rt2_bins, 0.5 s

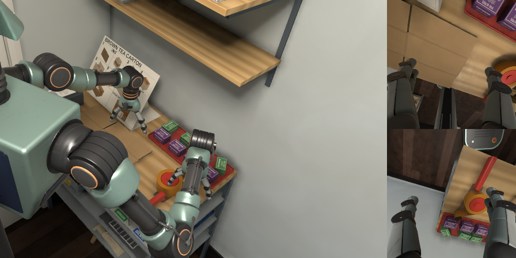R 424 -376 191, 0 0 -100, 0 100 0, 126, tips 0 -75 146, 12 74 147, -12 74 147. L 623 -18 171, -1 0 -100, 0 -100 0, 126, tips 0 75 145, 12 -74 147, -12 -74 147. Base. Camera -354 -529 1178, 72 17 -67, 37 -92 16

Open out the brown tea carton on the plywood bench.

0 128 128 128 128 128 128 0 128 128 128 128 128 128 128 128 128 129 128 128 128 128 128 0 128 128 128 128 128 128 128 128 128 180 185 97
